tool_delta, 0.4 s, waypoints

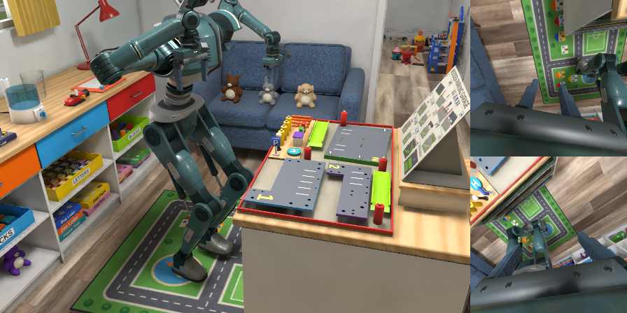R -160 453 1440, -1 100 -1, -64 -1 -77, 110. L 169 676 2148, 1 100 -1, -61 0 -79, 40. Base. Camera 800, -1 46 89, 100 3 0

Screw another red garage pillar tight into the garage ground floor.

R500501500500500500500 L501501499500500500500 B528446457
